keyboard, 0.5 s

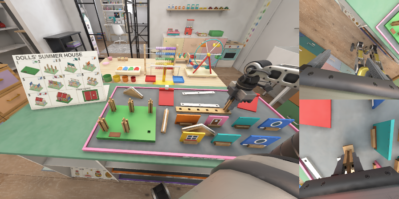R 426 383 377, 0 100 0, -5 0 -100, 21. L -378 125 -37, 0 100 0, 91 0 42, 110. Base. Head -25 42. Camera 443, 0 67 74, 100 0 0

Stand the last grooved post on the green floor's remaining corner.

R> r17 x21
